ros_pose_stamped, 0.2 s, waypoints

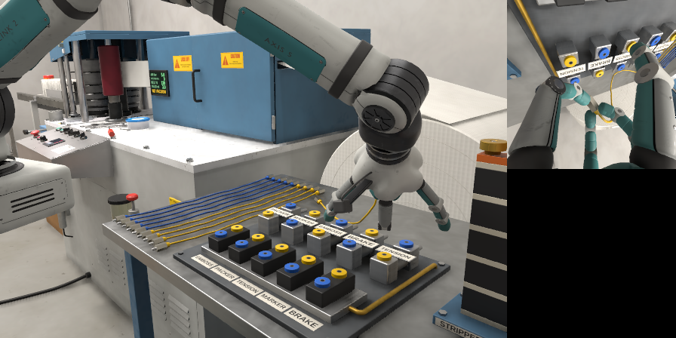R 400 -589 941, 62 15 -77, 75 18 64, 20, tips 0 -17 131, 89 -29 145, 12 14 133, -12 14 133, -89 -29 145. Base. Camera -289 -756 1189, 82 50 -26, 51 -86 -3
pose: {position: {x: 0.3997, y: -0.5890, z: 0.9412}, orientation: {x: 0.580, y: 0.740, z: 0.267, w: 0.210}}
gripper: {position: 0.0199}
thumb: {thumb_x: 0.0000, thumb_y: -0.0169, thumb_z: 0.1315}
index: {index_x: 0.0890, index_y: -0.0292, index_z: 0.1449}
middle: {middle_x: 0.0121, middle_y: 0.0138, middle_z: 0.1327}
ring: {ring_x: -0.0123, ring_y: 0.0140, ring_z: 0.1330}
little: {little_x: -0.0889, little_y: -0.0291, little_z: 0.1450}
base: {forward: 0.0000, left: 0.0000, turn_left: 0.000}

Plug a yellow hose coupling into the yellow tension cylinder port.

pose: {position: {x: 0.3988, y: -0.5897, z: 0.9367}, orientation: {x: 0.580, y: 0.740, z: 0.267, w: 0.210}}
gripper: {position: 0.0052}
thumb: {thumb_x: 0.0000, thumb_y: -0.0123, thumb_z: 0.1285}
index: {index_x: 0.0896, index_y: -0.0292, index_z: 0.1451}
middle: {middle_x: 0.0061, middle_y: 0.0098, middle_z: 0.1287}
ring: {ring_x: -0.0063, ring_y: 0.0099, ring_z: 0.1289}
little: {little_x: -0.0896, little_y: -0.0292, little_z: 0.1451}
base: {forward: -0.0001, left: 0.0002, turn_left: 0.000}
